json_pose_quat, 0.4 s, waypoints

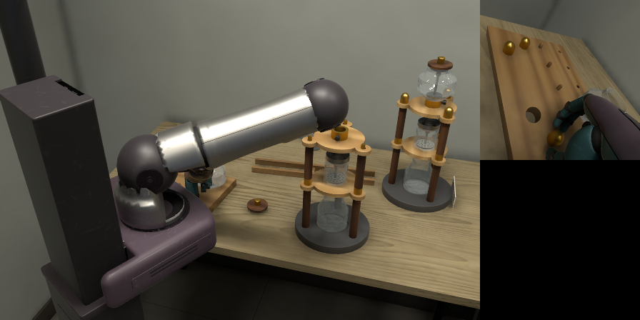R 305 210 45, 0 0 -100, 48 88 0, 31, tips 15 23 124, 24 70 125, 7 69 126, -10 40 66, -21 39 60. Base. Camera -327 -701 848, 56 64 -52, 74 -68 -3
{"arm": {"position": [0.305, 0.210, 0.045], "rotation": [0.003, 0.249, 0.969, -0.001], "gripper": 0.031, "thumb": [0.015, 0.023, 0.124], "index": [0.024, 0.070, 0.125], "middle": [0.007, 0.069, 0.126], "ring": [-0.010, 0.040, 0.066], "little": [-0.021, 0.039, 0.060]}, "base": [0.000, 0.000, 0.000]}

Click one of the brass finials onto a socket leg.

{"arm": {"gripper": 0.018, "thumb": [0.015, 0.027, 0.124], "index": [0.024, 0.062, 0.125], "middle": [0.007, 0.060, 0.126], "ring": [-0.010, 0.041, 0.066], "little": [-0.021, 0.039, 0.059]}}
